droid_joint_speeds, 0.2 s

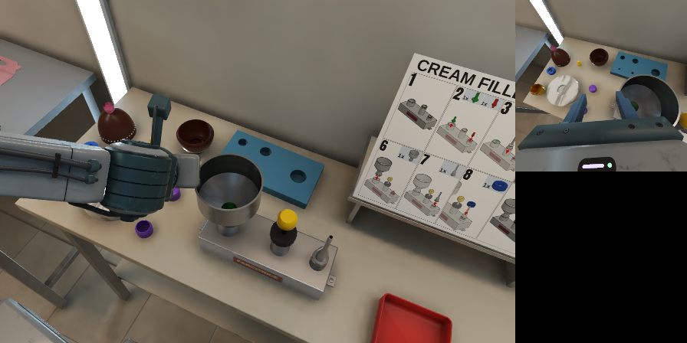R joints -88 31 -112 135 79 60 81, 472 45 275, 55 34 -76, 52 -86 -1, 54. Torso joints 548. Camera 219 -242 765, 53 26 -81, 51 -86 6

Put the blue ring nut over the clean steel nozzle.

[-0.34, 0.18, 0.31, 0.06, 0.32, -0.19, 0.10, 0.51, 0.000]
